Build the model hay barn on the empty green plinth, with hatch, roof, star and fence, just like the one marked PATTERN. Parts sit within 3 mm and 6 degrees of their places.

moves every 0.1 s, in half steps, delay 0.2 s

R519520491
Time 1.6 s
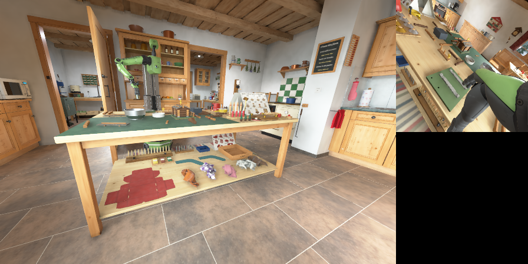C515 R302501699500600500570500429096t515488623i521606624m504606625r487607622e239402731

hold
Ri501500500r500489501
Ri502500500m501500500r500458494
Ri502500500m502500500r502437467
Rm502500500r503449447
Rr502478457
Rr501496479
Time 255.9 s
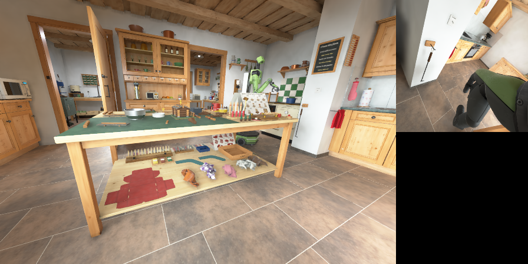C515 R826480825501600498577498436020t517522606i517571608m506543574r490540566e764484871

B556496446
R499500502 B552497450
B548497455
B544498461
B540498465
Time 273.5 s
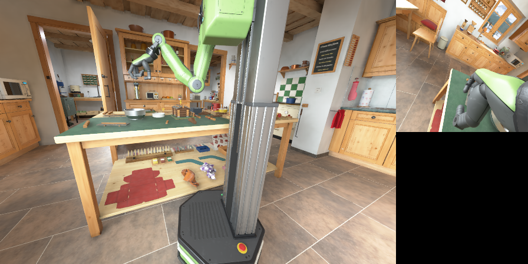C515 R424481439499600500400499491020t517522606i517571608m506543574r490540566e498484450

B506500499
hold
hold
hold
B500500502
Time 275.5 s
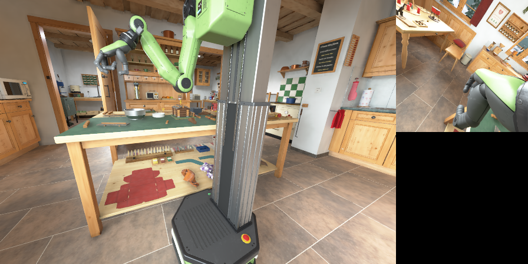C515 R418481393499600499411498454020t517522606i517571608m506543574r490540566e483484431

hold
hold
hold
R500498500
R500494500
R500492500e500492500
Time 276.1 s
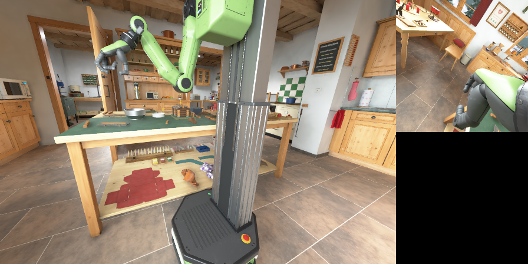C515 R418480394499600499411498454020t517522606i517571608m506543574r490540566e483484432

hold
hold
hold
hold
R495512506500504500500
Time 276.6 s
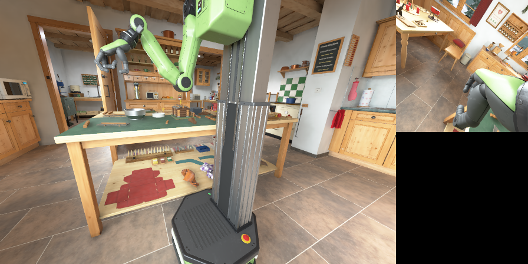C515 R418479394499600499411498454020t517522606i517571608m506543574r490540566e483483432

R489526515502506501500
R483544528504510502500
R478560539504516502500
R477574551504520502500
R479584561504520502500
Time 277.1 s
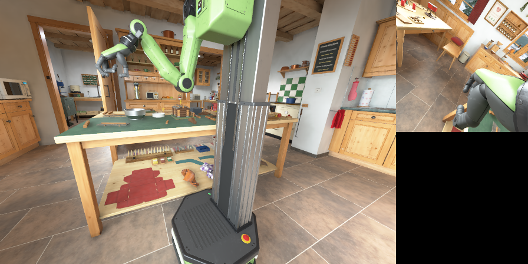C515 R415486398498600501409499459020t517522606i517571608m506543574r490540566e486484440

R482586569505518504500
R487584573505516504500
R492580577503516503500
R495578579502514505500
R500574583502512505500
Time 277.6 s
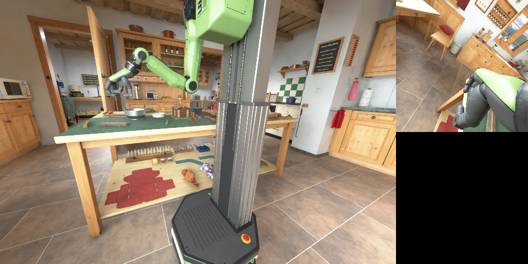C515 R411506412497600505404498473020t517522606i517571608m506543574r490540566e491483458

R505572588502510505500
R507568591500508504500
R511562593500506504500
R517556595499504502500
R520552597499504502500
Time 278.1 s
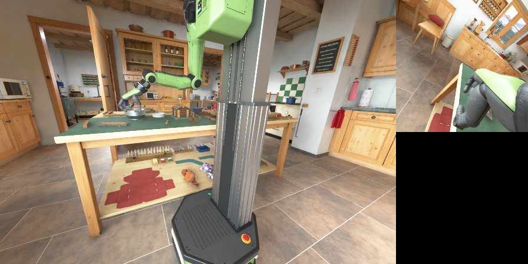C515 R411527437493600506401494484020t517522606i517571608m506543574r490540566e498473484

R524548598497502501500
R527542602496500500500
R530534603496500498500
R532528604495498496500
R535520603494498495500
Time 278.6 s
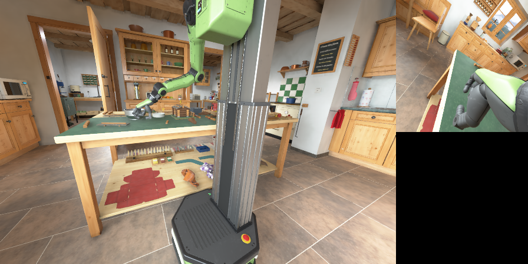C515 R418539462493600504401493486020t517522606i517571608m506543574r490540566e500458502

R538514605493496492500
R541504604490496489500
R541494604489494486500
R541484599488494484500
R541480595489494480500
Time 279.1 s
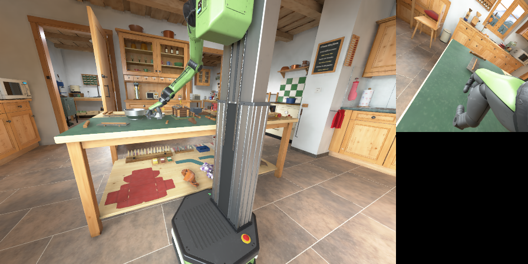C515 R428543489500600496401499483020t517522606i517571608m506543574r490540566e495438516

R540480591493496481500
R536486580498498484500
R526504549507502494500
R512520516511504505500
R503526497512504508500
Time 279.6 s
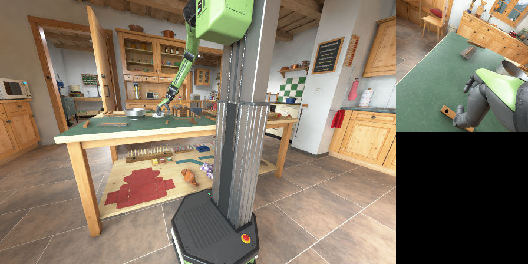C515 R438539512515598491403513479020t517522606i517571608m506543574r490540566e489426520

R502520495510502507500
R502512496
hold
hold
hold
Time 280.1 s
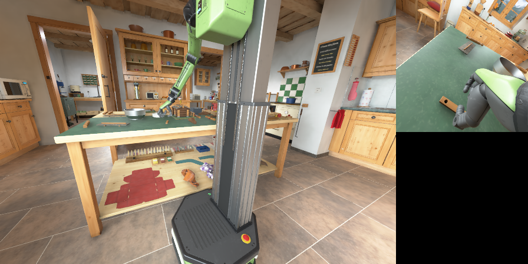C515 R439544513510599498402510482020t517522606i517571608m506543574r490540566e494432519

hold
hold
R500498496
hold
hold
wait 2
